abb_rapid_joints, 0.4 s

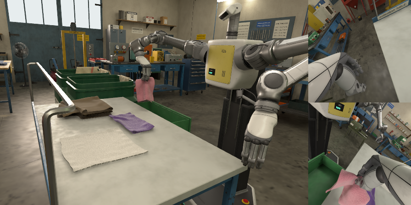R joints 81 87 -76 124 128 -60 -55, 486 -274 1032, 1 -5 -100, -16 99 -5, 0, tips 18 48 133, 20 64 136, 5 61 136, -11 55 131. L joints 39 108 -72 121 55 -44 83, 474 590 922, -14 -10 -98, -81 -55 17, 31, tips 15 -27 134, 25 -74 136, 7 -75 136, -11 -75 132. Torso joints 720. Base. Camera 977 976 1236, -40 -88 -26, -92 40 4
T_ROB_R: MoveAbsJ [80.8,87.4,-76.1,123.8,128.2,-60.4,-55.4], vmax, fine, tool0;
T_ROB_R: g_MoveTo 0.0;
T_ROB_R: Set_thumb [18.2,48.0,132.9];
T_ROB_R: Set_index [20.5,63.7,136.1];
T_ROB_R: Set_middle [4.9,61.1,135.6];
T_ROB_R: Set_ring [-11.1,54.8,131.0];
T_ROB_L: MoveAbsJ [39.2,107.7,-72.4,120.8,55.1,-43.7,82.9], vmax, fine, tool0;
T_ROB_L: g_MoveTo 31.3;
T_ROB_L: Set_thumb [14.7,-27.0,134.4];
T_ROB_L: Set_index [24.7,-74.1,135.8];
T_ROB_L: Set_middle [6.8,-75.0,135.6];
T_ROB_L: Set_ring [-11.2,-75.4,131.5];
Set_torso [720.3];
Set_base [0.0,0.0,0.0];

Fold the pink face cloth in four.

T_ROB_R: MoveAbsJ [83.0,85.0,-78.0,124.1,127.3,-58.5,-53.0], vmax, fine, tool0;
T_ROB_R: Set_thumb [21.7,80.3,115.1];
T_ROB_R: Set_index [21.5,39.6,125.3];
T_ROB_R: Set_middle [5.3,49.3,129.2];
T_ROB_R: Set_ring [-11.1,55.2,130.9];
T_ROB_L: MoveAbsJ [39.2,107.8,-72.4,120.8,55.2,-43.8,82.9], vmax, fine, tool0;
T_ROB_L: g_MoveTo 31.0;
T_ROB_L: Set_thumb [14.6,-26.9,134.4];
T_ROB_L: Set_index [24.7,-74.3,135.9];
T_ROB_L: Set_middle [6.8,-74.3,135.8];
T_ROB_L: Set_ring [-11.1,-75.4,131.5];
Set_base [0.0,-0.1,0.0];
